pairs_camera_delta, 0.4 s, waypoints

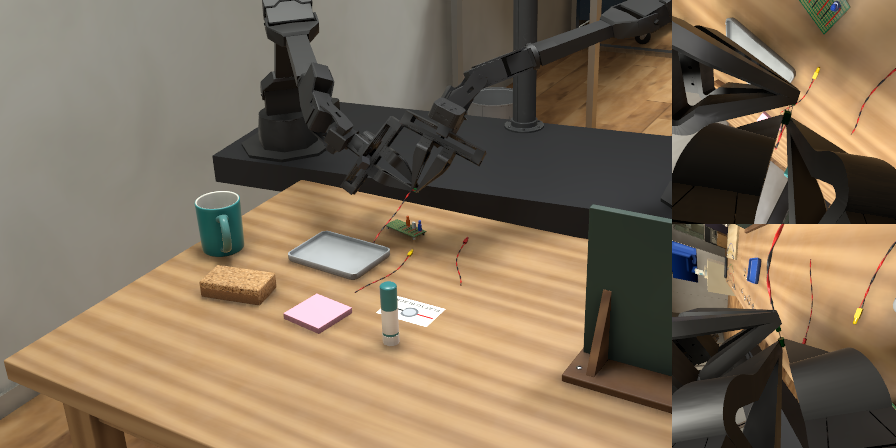R 133 -64 1694, 78 60 -16, -58 80 17, 4. L 136 -65 1660, -48 87 4, 85 48 -21, 6. Camera 791, -7 -90 -43

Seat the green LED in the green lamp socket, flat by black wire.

R: position x=+0 y=-1 z=+1 rotation rx=+0.1 ry=-0.5 rz=-0.3 grip=-4 | L: rotation rx=+0.0 ry=+0.0 rz=+0.0 grip=-6
